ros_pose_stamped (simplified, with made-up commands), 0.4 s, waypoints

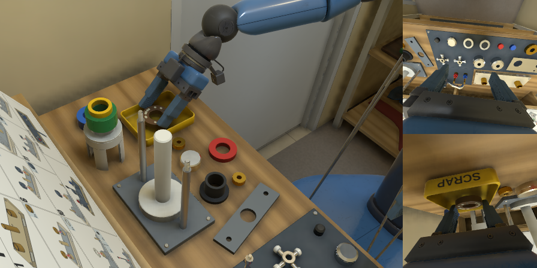R 598 -297 36, 71 7 -71, -10 100 0, 57. L 467 221 184, 28 0 -96, 0 100 0, 94. Base. Camera 916 297 703, -41 -54 -73, -84 54 6
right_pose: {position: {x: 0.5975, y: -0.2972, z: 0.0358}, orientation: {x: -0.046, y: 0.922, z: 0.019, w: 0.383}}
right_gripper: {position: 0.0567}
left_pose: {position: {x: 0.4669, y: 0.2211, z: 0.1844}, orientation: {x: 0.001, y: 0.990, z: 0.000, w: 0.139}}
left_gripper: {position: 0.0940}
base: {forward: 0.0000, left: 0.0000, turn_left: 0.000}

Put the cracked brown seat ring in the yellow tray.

right_pose: {position: {x: 0.5970, y: -0.2974, z: 0.0249}, orientation: {x: -0.046, y: 0.922, z: 0.019, w: 0.383}}
right_gripper: {position: 0.0717}
left_pose: {position: {x: 0.4669, y: 0.2212, z: 0.1844}, orientation: {x: 0.001, y: 0.990, z: 0.000, w: 0.139}}
base: {forward: -0.0001, left: 0.0000, turn_left: 0.000}
